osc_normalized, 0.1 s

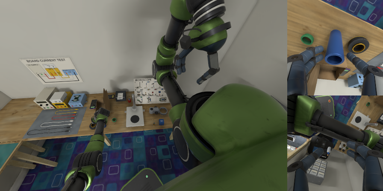R 233 -342 1508, 0 0 -100, 100 0 0, 55, tips 0 -37 145, 12 35 147, -12 35 147. L 697 2 861, 33 -9 -94, 27 96 0, 55, tips 0 37 145, 12 -35 147, -12 -35 147. Base. Camera 100 -49 1707, 55 -40 -74, -59 -81 0

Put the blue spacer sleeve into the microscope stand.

[0.000, 0.000, 0.000, 0.000, 0.000, 0.000, 0.12, 0.000, 0.000, 0.000, 0.000, 0.000, 0.000, 0.000, 0.000, 0.000, 0.000, 0.000, 0.000, 0.000, 0.000, 0.000, 0.28, 0.000, -0.008, 0.000, 0.000, 0.007, 0.000, 0.000, 0.007, 0.000, 0.000, 0.000, 0.000]
